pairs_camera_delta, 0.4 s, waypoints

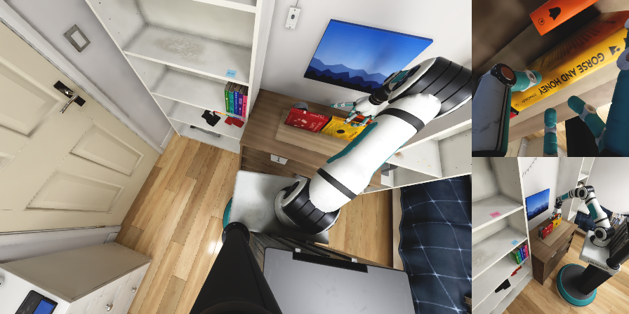R 624 -209 858, -6 34 94, -31 89 -34, 49, tips 0 -32 147, 112 -36 129, 19 27 146, -19 26 147, -113 -37 129. Base. Camera 905, 0 -36 -93

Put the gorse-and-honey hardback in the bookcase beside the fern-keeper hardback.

position x=+26 y=+20 z=+30 rotation rx=+0.1 ry=+0.0 rz=+0.0 grip=-15 thumb thumb_x=+0 thumb_y=+8 thumb_z=+0 index index_x=+0 index_y=+0 index_z=+0 middle middle_x=-4 middle_y=-5 middle_z=+0 ring ring_x=+5 ring_y=-6 ring_z=+0 little little_x=+0 little_y=+0 little_z=+0 | base forward=+0 left=+0 turn_left=+0.0
